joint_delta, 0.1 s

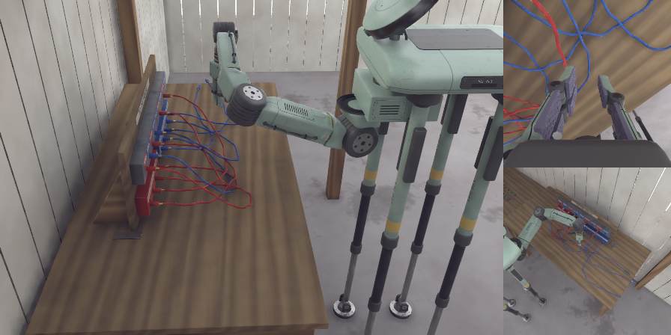R joints -14 109 75 94 -109 -101 -37, 631 -305 172, 4 -3 -100, -74 -67 -1, 30. Torso joints 577. Base. Camera 616 1280 938, -5 -83 -56, -100 5 1

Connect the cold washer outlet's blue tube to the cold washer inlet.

R547475522529520534526500 T499
